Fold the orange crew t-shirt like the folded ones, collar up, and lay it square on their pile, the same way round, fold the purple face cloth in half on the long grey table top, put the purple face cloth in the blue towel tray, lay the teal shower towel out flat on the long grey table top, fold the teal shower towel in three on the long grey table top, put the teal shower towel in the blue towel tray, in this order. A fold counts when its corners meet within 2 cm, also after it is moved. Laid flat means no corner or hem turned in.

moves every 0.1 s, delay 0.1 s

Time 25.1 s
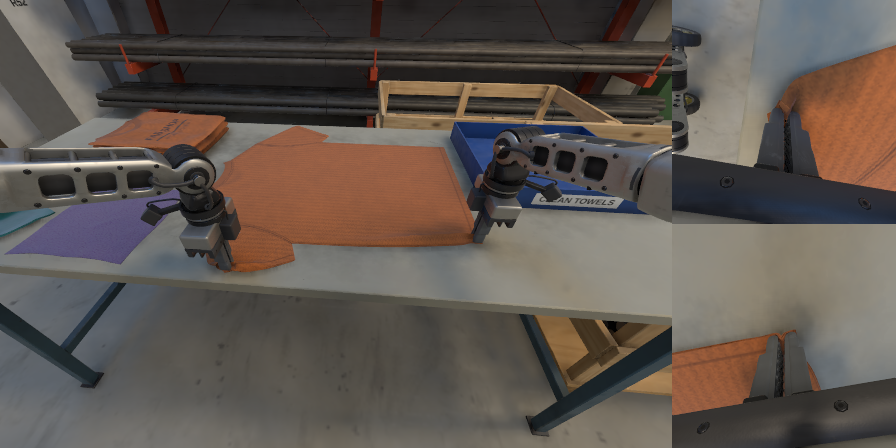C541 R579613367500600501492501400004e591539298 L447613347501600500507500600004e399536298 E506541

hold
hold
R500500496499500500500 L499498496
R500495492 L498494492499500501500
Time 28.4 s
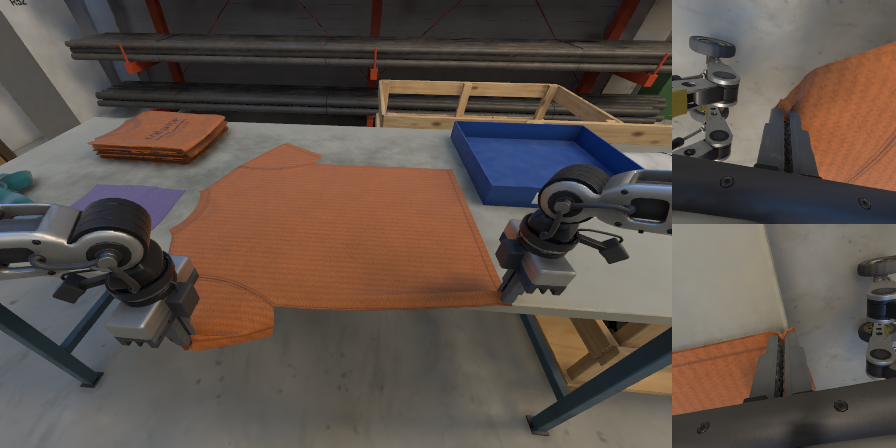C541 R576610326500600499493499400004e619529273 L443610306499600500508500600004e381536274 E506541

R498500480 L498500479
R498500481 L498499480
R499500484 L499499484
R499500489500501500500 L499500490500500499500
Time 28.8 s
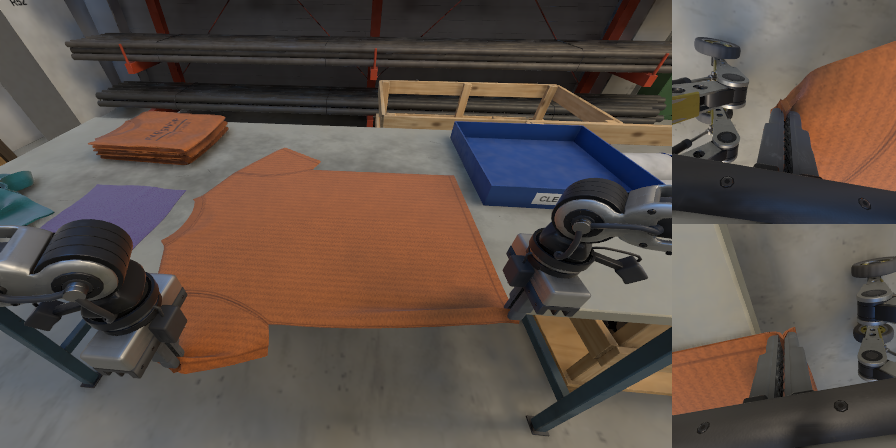C541 R575610317500600499493499400004e622529268 L443609297499600500508500600004e379536269 E506541

R499500495 L500500495
L500500498
hold
hold
hold
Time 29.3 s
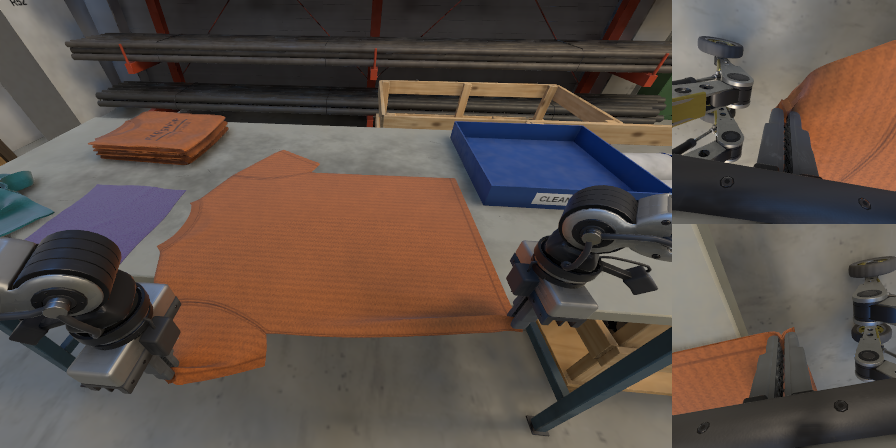C541 R575610315500600500492500400004e623529267 L443609295500600500508500600004e378536268 E506541

R500498500 L500492501
R501495501 L500484503
R501493502500499500500 L500477506
R501492503 L500473508
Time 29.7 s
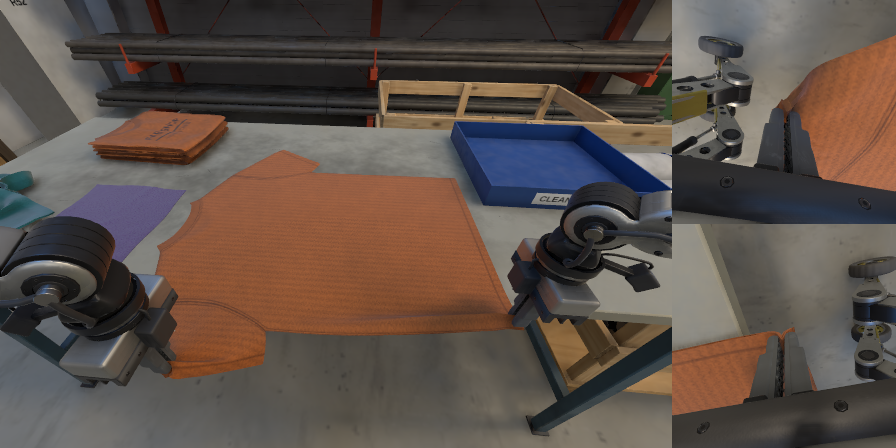C541 R575608316500600500492500400004e623529267 L443603297500600500508499600004e378535267 E506541

R500491503 L501473509499500501500
R500491504 L501474511
R501491505499500500500 L501474513
R501490505498500500500 L501475515499500500500
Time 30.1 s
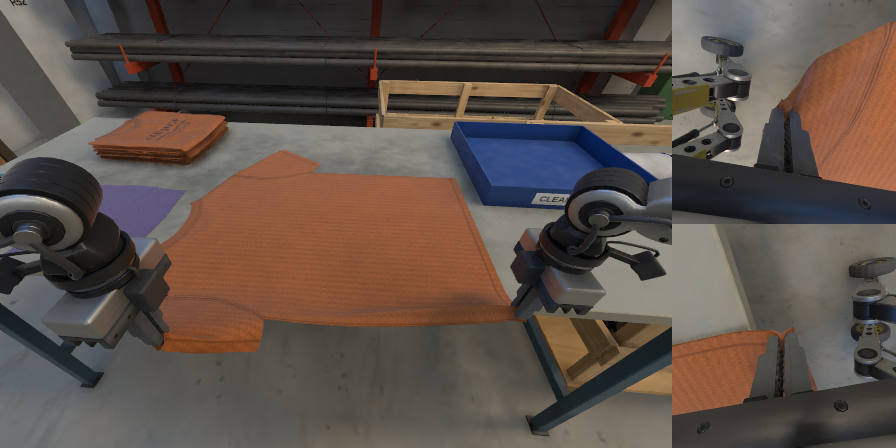C541 R576604317500600499493499400004e623528267 L443591301500600500508500600004e379532270 E506541

R500490506498500500500 L502476517
R500491507498500500500 L502477519499500500500e507488512
R501492508498500500500 L502479520498500500500
R501492508497500500500 L502480521
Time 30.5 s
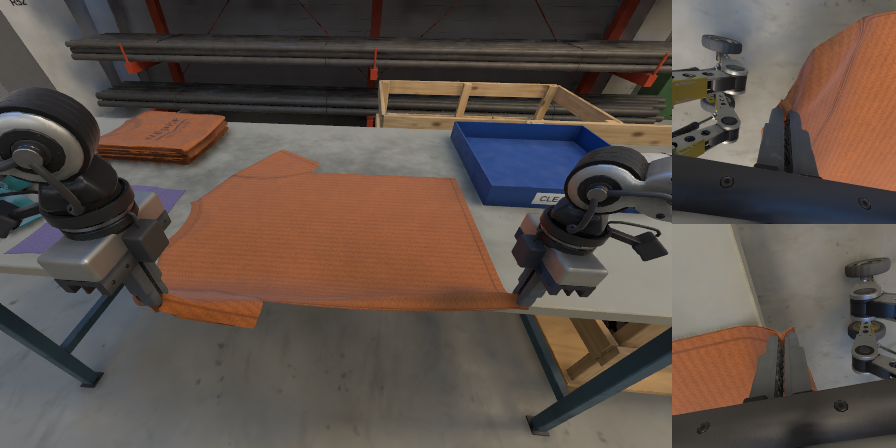C541 R576600321500600496493496400004e621526270 L444580310500600497508503600004e382527275 E506541

R501493508496500500500 L502482523499500501500
R501493508496500500500 L502484524498500501500
R501494509496500500500 L502485525498500500500
R501495509496500500500 L502486526498500500500
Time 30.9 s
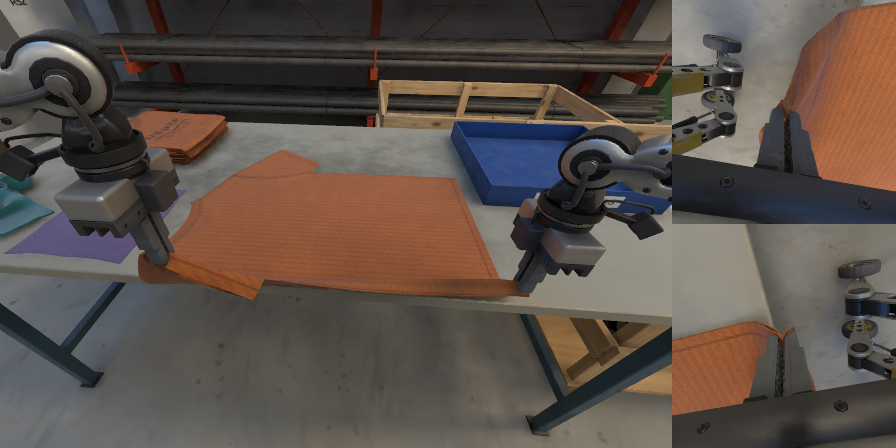C541 R576596324500600490493490401004e618525273 L445573320499600494507506600004e386524282 E506541

R501496510496500501500 L502489527498500500500
R501497510496500501500 L502492527498500500500
R500498510495500500500 L502495528e515493516
R501499510495500500500 L502497529498500500500e516493516
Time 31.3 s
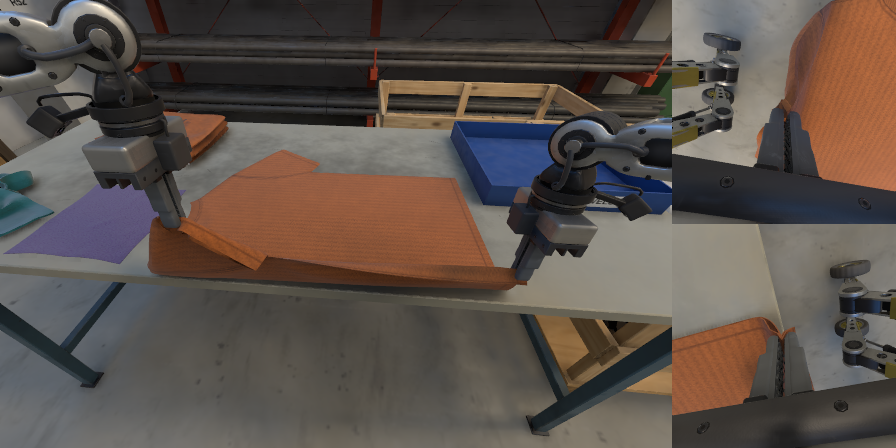C541 R576595329499599484493484402004e615525278 L445569332499600491507509599004e392521289 E506541

R501500510495500500500 L502499529498500500500
R501500510495500500500 L503500528498500501500
R501499511495500500500 L503499529498500501500
R501500511494500501500 L502499529498500500500
